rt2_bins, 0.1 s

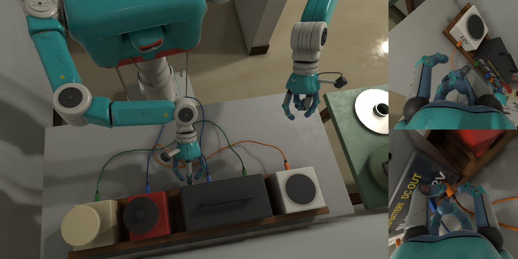R 607 30 63, 75 -13 -65, -64 13 -76, 0, tips 0 -25 123, 21 0 124, 0 -17 79, -22 0 123. L 538 377 188, 66 -6 -75, 75 -5 66, 0, tips 0 -18 96, 21 0 123, 0 16 68, -21 0 123. Base. Camera 724 9 840, -32 9 -94, 26 97 1

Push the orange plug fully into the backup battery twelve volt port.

0 126 128 132 128 128 128 255 128 128 128 128 128 128 128 128 128 128 128 128 128 128 128 128 128 128 254 128 128 128 128 128 128 128 128 128 128 128 128 128 128 128
